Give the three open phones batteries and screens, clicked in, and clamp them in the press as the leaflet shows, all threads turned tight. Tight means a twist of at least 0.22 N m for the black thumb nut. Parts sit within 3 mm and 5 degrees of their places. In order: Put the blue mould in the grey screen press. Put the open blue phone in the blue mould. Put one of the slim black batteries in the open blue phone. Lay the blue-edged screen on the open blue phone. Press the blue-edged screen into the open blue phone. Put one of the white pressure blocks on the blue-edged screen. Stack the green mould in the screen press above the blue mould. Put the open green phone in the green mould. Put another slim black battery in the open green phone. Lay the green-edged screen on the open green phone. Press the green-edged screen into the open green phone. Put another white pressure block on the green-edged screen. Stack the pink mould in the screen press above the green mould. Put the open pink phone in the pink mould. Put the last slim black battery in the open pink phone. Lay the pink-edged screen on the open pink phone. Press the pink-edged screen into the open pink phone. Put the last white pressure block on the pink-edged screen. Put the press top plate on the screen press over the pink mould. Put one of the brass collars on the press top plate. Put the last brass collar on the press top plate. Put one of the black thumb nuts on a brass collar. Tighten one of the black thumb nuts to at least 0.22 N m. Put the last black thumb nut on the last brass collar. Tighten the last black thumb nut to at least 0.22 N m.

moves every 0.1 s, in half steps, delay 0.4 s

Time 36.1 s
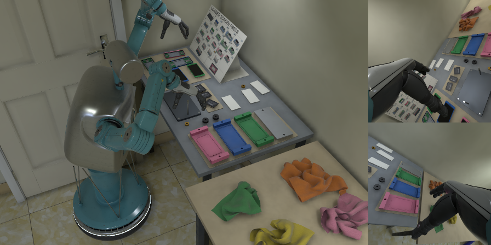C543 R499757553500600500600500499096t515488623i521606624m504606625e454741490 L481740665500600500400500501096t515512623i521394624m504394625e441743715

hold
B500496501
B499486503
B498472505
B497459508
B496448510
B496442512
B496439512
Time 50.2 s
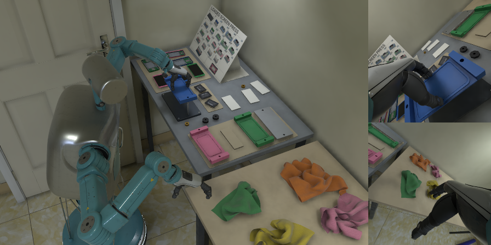C543 R500781459500600500600500506096t515488623i521606624m504606625e427764412 L488799641500600499409500459065t515494625i521415626m504412625e411765680

L500514500
L500530500
L498540499
L498544499
L500546500
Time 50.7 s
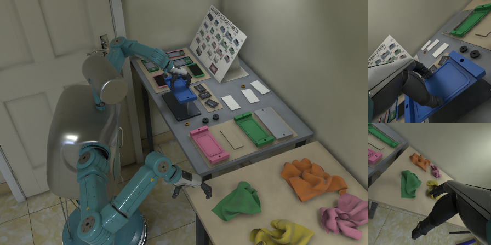C543 R500781459500600500600500506096t515488623i521606624m504606625e427764412 L488799642500600499409500459065t515494625i521415626m504412625e411765680

L500546500
L498546499
L499544497
L500540500
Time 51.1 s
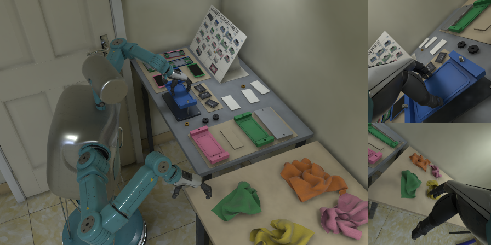C543 R500781459500600500600500506096t515488623i521606624m504606625e427764412 L488810641500600499409500459065t515494625i521415626m504412625e410767681

L500532500
L500518500
hold
L500500500
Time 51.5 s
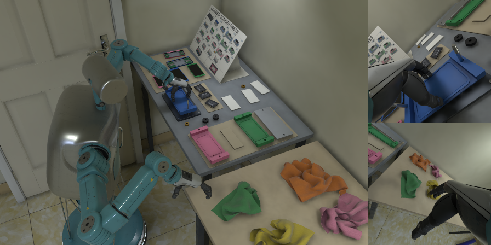C543 R500781459500600500600500506096t515488623i521606624m504606625e427764412 L488818641500600499409500459065t515494625i521415626m504412625e410769681

hold
Lm500505500
Lt501489500i500505500m500502500
L500498500t501499500i500498500m500498500
Lt500505499i500492500m500495500
L500496500t500507499i500491499m500495500
L500494500i500494499
L500490500t500503500i500498500
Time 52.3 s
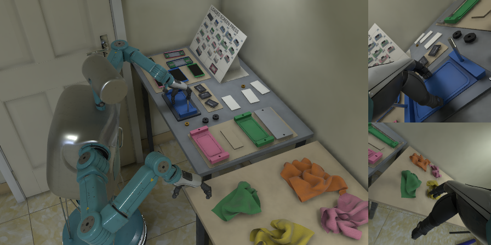C543 R500781459500600500600500506096t515488623i521606624m504606625e427764412 L488821641501600499409500459065t515494625i521415626m504412625e410770681

L500484500
L500480500
L500476500t500499500
L500476500
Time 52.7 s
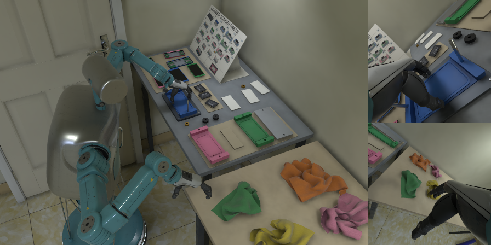C543 R500781459500600500600500506096t515488623i521606624m504606625e427764412 L488821641501600499409500459077t515499624i521407625m504407625e410770681

L500484500
L500494500
hold
hold
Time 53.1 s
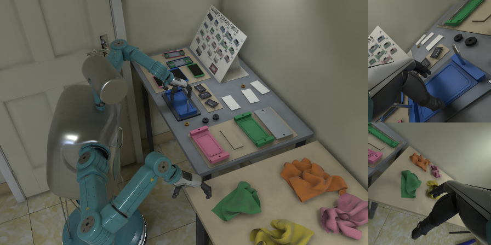C543 R500781459500600500600500506096t515488623i521606624m504606625e427764412 L488817641500600499409500459078t515500624i521406625m504407625e410769681

L500486518500490500500t500494500i500505500m500505500
L500468536500480500500
L498452553500470500500t500495500i500505500m500505500
L497442564502464501500t500497500m500501500
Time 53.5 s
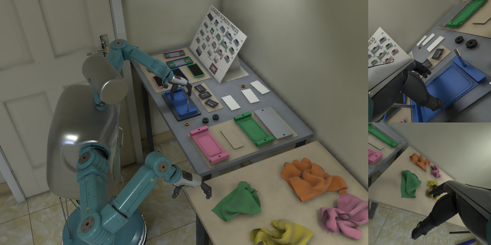C543 R500781459500600500600500506096t515488623i521606624m504606625e427764412 L488815641500600499409500459077t515499624i521406625m504407625e410769681

L497440568502462501500t501489500i500507500m500504500
L499444564500464500500t500498500i500502500m500501500
L499458555500472500500t500502500m500501500
L498472544502478501500
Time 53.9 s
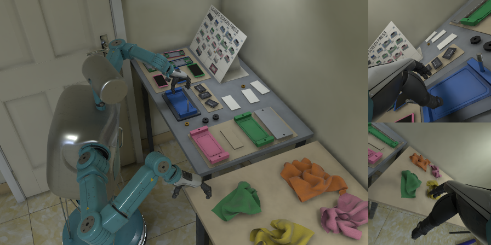C543 R500781459500600500600500506096t515488623i521606624m504606625e427764412 L488807650501600499417500445067t515494624i521412625m504412625e408768681

L498486548502478501500
L500496554502476501500
L499502555502476501500
L498506553503478499500
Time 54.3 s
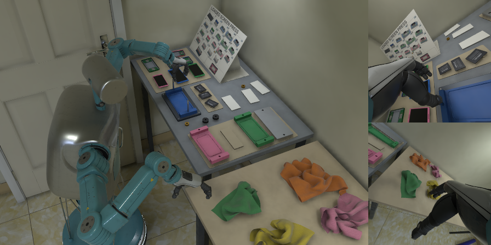C543 R500781459500600500600500506096t515488623i521606624m504606625e427764412 L487797662501600498432499427061t515491624i521415625m504414625e408767681

L497512559501476498500
L497520570500470500500
L498526584500464500500
L498530595502460501500
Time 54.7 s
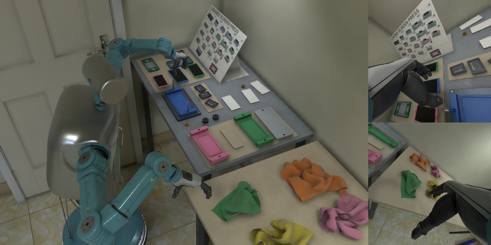C543 R500781459500600500600500506096t515488623i521606624m504606625e427764412 L487796675501600500447500415063t515492624i521414625m504414625e408767681

L497534601502456501500
L497534601502456501500e518494500
Re498498499 L498534599503456499500e524488496
L498532599503456499500e533486496
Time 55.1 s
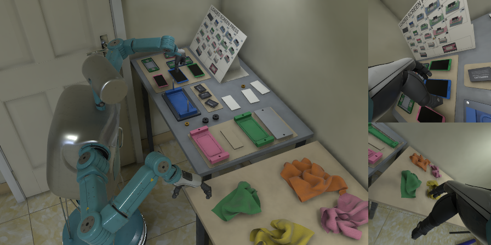C543 R500781459500600500600500506096t515488623i521606624m504606625e427764412 L486801692500600499470499405063t515492624i521414625m504414625e408768681

L498532602503456499500e547488495
L499532600503458499500
L498528593501460498500
L497526581500464500500
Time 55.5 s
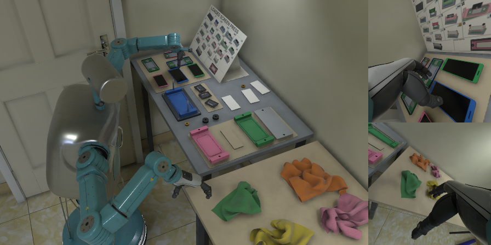C543 R500781459500600500600500506096t515488623i521606624m504606625e427763412 L486807711500600499498499400063t515492624i521414625m504414625e411767680

L500520563502474501500
L502514541503482499500
L503506521
L501502507503498499500
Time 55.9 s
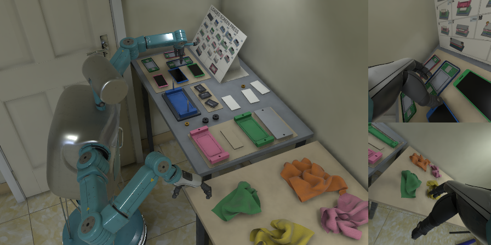C543 R500781459500600500600500506096t515488623i521606624m504606625e427764412 L485815733500600499531499405063t515492624i521414625m504414625e426765677

hold
hold
hold
hold
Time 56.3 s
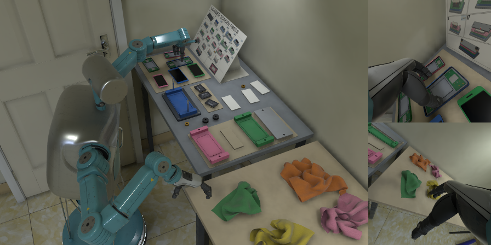C543 R500781459500600500600500506096t515488623i521606624m504606625e427764412 L485816739500600499539499408063t515492624i521414625m504414625e433766674

L500516500500498500500
L499532497
L499538497499498502500
L500530500
L500516500
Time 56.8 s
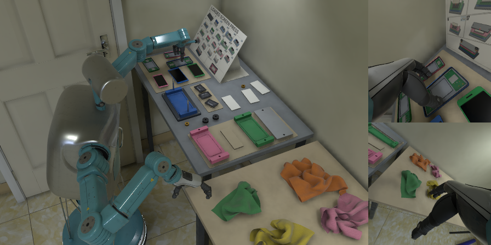C543 R500781459500600500600500506096t515488623i521606624m504606625e427764412 L485817739500600500539500408063t515492624i521414625m504414625e433766674

L500506500
hold
hold
Lt500497500i500503500m500503500
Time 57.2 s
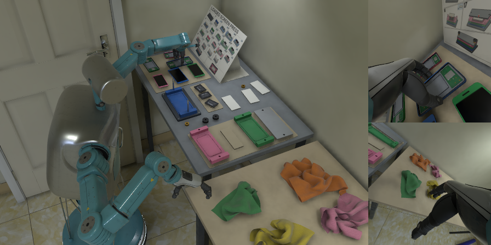C543 R500781459500600500600500506096t515488623i521606624m504606625e427764412 L485824738499600500540500408063t515492624i521414625m504414625e434768674

Lt500495500i500505500m500505500
Lt500495500i500505500
Lt500497500i500501500m500501500
Lt500494500i500503500m500502500
Lt501490500i500506500m500503500
Lt501489499i500507499m500504499
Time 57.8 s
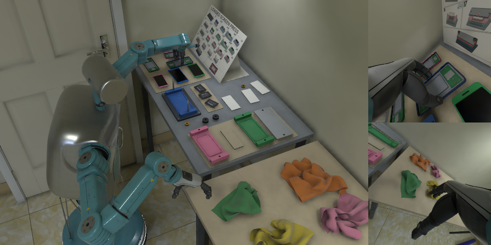C543 R500781458500600500600500506096t515488623i521606624m504606625e427764412 L485824738500600500540500408058t515490624i521417625m504416625e434769674

L500500500
L500494500
L500484500
L500476500
L500470500
L500470500
L500480500
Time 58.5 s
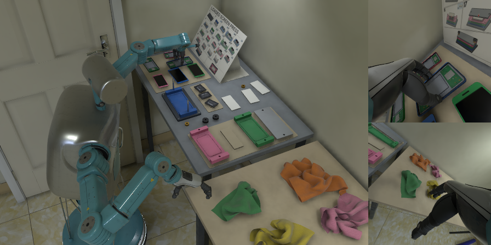C543 R500781459500600500600500506096t515488623i521606624m504606625e427764412 L485823738500600500540500408056t515488624i521419625m505416625e434768674

hold
hold
hold
B502497502
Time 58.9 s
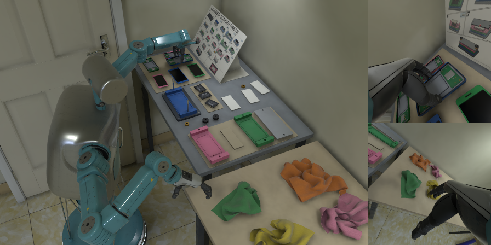C543 R500781459500600500600500506096t515488623i521606624m504606625e427764412 L485818738500600500540500408056t515488624i521419625m505416625e434767674

B506487510
B513473520
B519460528
B523452533
B524449535
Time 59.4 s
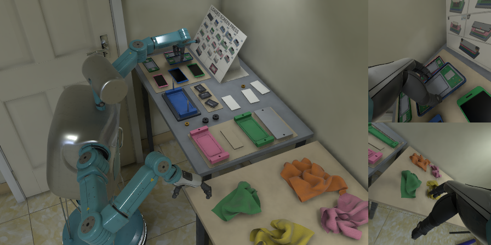C543 R500781459500600500600500506096t515488623i521606624m504606625e428764412 L485817738500600500540500408056t515488624i521419625m505416625e434766673

B523452534
B520460529
B514471521
B507485511
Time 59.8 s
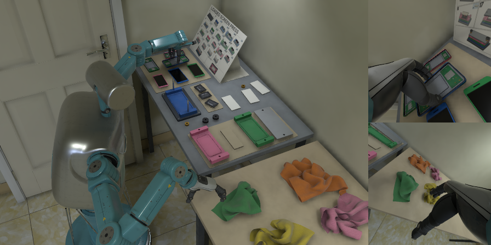C543 R518781452500600500599500516096t515488623i521606624m504606625e453764398 L477817730500600500548500412056t515488624i521419625m505416625e432766659

hold
hold
hold
hold
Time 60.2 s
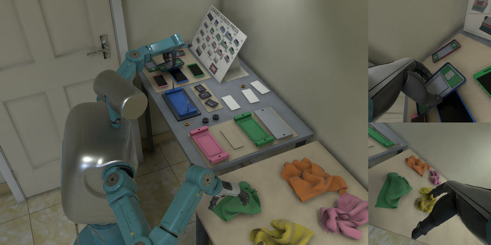C543 R533782448500600500597500523096t515488623i521606624m504606625e468764391 L471817722499600500554500416056t515488624i521419625m505416625e432766650

hold
hold
L501498498500502500500
L505488480500510500500
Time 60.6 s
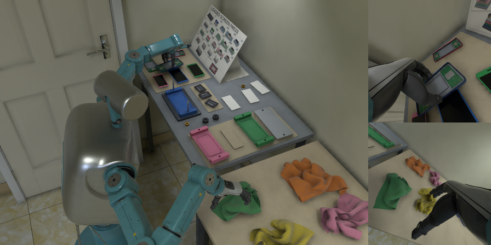C543 R534781449500600500597500523096t515488623i521606624m504606625e470764391 L470817722500600500555500416056t515488624i521419625m505416625e431766649

L509478460500520500500
L510470445500528500500
L511466438500532500500
L513464437498534499500
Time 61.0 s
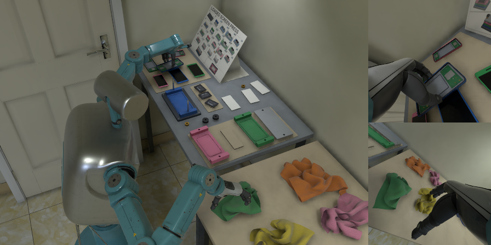C543 R534781449500600500597500523096t515488623i521606624m504606625e470764391 L471816721499600500554500416056t515488624i521419625m505416625e431766650

L514464436498536499500
L514464436497536501500
L513466437497536501500
L513466437498536499500
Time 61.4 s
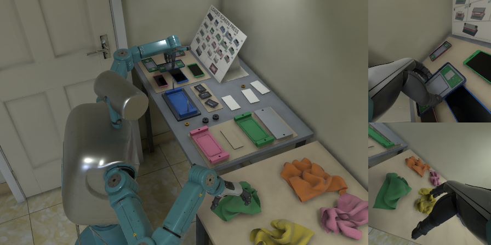C543 R534781449500600500597500523096t515488623i521606624m504606625e470764390 L473810710499600501535501406056t515488624i521419625m505416625e418765652

L514464436500536500500
L514464436499536502500
L513466437497536501500
L513470437498534499500
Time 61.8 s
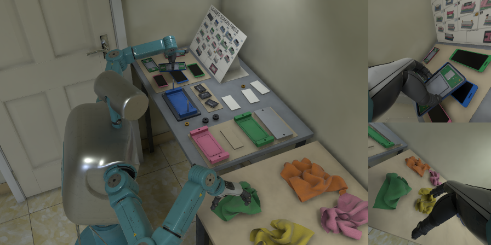C543 R534781449500600500597500523096t515488623i521606624m504606625e470764390 L476803696500600501510501400056t515488624i521419625m505416625e409766652

L515474434498534499500
L515484429499536502500
L515494429499536502500
L515500429498536499500
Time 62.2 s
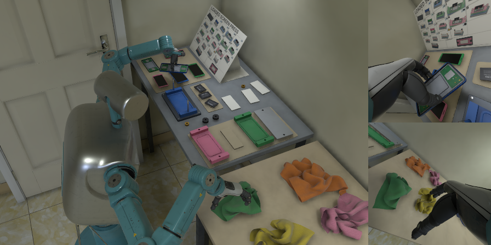C543 R534781449500600500597500523096t515488623i521606624m504606625e470764390 L479795683500600501483501401056t515488624i521419625m505416625e405767652

L515500429498536499500
L515500429498536499500
L515500429500534500500
L516500432500532500500
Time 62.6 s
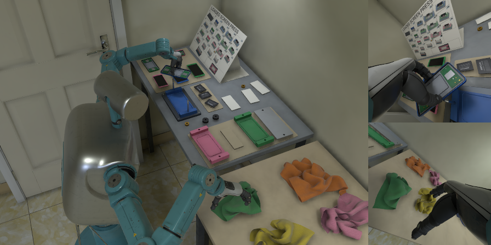C543 R534781449500600500597500523096t515488623i521606624m504606625e470764390 L482792668500600501458501409056t515488624i521419625m505416625e403768652

L514504440497530501500
L511518452497530501500
L507536463498530499500
L504554475500532500500
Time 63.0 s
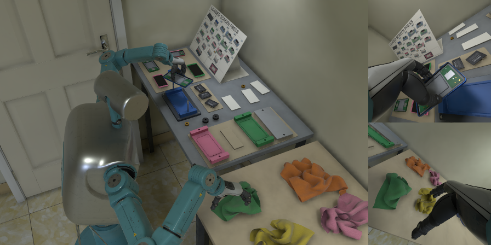C543 R534781449500600500597500523096t515488623i521606624m504606625e470764390 L485792653500600501437501423056t515488624i521419625m505416625e402768652

L502566483500532500500
L502572487498532499500
Re500498500 L502570492498530499500e476522495
L502560496500520500500
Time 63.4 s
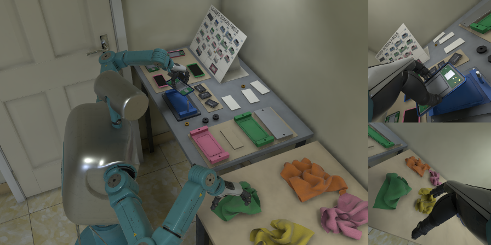C543 R534781449500600500597500523096t515488623i521606624m504606625e470764390 L487798643500600501421501439056t515488624i521419625m505416625e401768652

L502546496500510500500
L499526497
L498508499
hold
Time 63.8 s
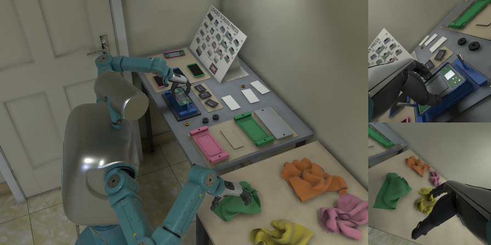C543 R534782449500600500597500523096t515488623i521606624m504606625e470764390 L488812641500600500409500458056t515488624i521419625m505416625e396772651

hold
L501506503
L500512504498500499500
L500514504
L499512502
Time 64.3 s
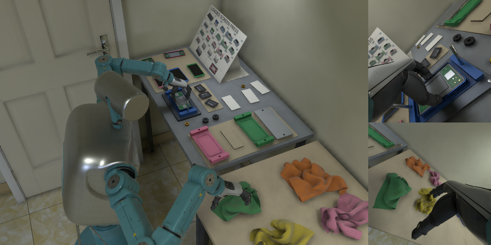C543 R534781449500600500597500523096t515488623i521606624m504606625e469764390 L488817641500600500408500460056t515488624i521419625m505416625e395773650

L500508500
L501506498
hold
hold
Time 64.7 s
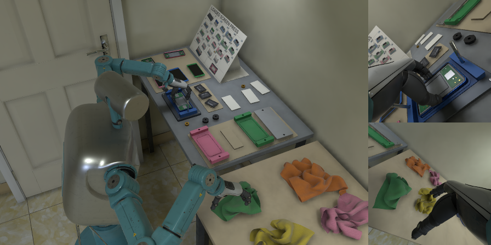C543 R534781449500600500597500523096t515488623i521606624m504606625e470764390 L488819641500600500408500460056t515488624i521419625m505416625e394774650

hold
Li499506500m500504500
L500498500t500493499i499503500m500502500
Lt500501500i500498500m500499500
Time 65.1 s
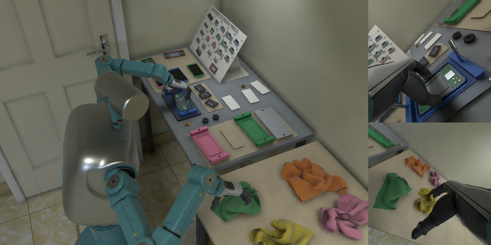C543 R534781449500600500597500523096t515488623i521606624m504606625e469764390 L488820641500600499408500460056t515488624i521419625m504416625e394774650

L500496500t500505500i500494500m500496500
L500492500t500506500i500493500
L500490500i500496500
L500486500
L500480500
L500474500
L500476500
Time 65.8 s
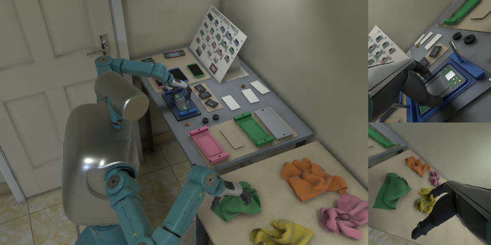C543 R534781449500600500597500523096t515488623i521606624m504606625e469764390 L488819641500600499408500460066t515493624i521412625m504412625e394774650

L500484500
hold
hold
hold
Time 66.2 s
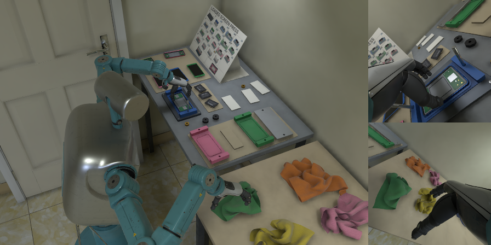C543 R534781449500600500597500523096t515488623i521606624m504606625e469764390 L488815641501600500408500460066t515494624i521413625m504412625e394773650

L522502500500492500500t500493500i500506500m500506500
L547504499500484500500t500487500i500512500m500511500
L572506498502476501500t500487500i500512500m500512500
L589506497502470501500t500498500i500503500m500504500
L601506494500466500500t500492499i500505499m500502499
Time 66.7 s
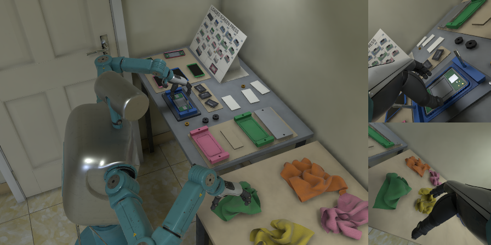C543 R534781449500600500597500523096t515488623i521606624m504606625e469764390 L488814641500600499408500460066t515494624i521413625m504412625e395773650

L604506494500466500500t500501500i500502500m500502500
L598504495501468498500t500497500i500504500m500504500e614476477
L587502496501472498500t500498501m500504501
L565502499503478499500t501490498i500506499m500502499
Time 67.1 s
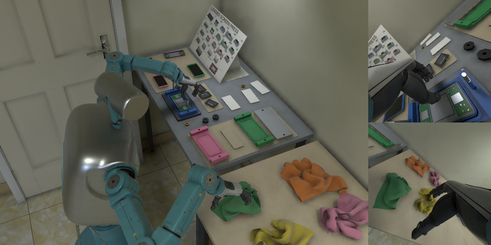C543 R534781449500600500597500523096t515488623i521606624m504606625e470764390 L502815641500600500416500446043t515482624i521424625m504424625e412769652

L546504498503484499500t502477494i500514497m500506498
L525500499501492498500t500498500i500501500m500501500
L507500499t499508502i500495501
Li500492502
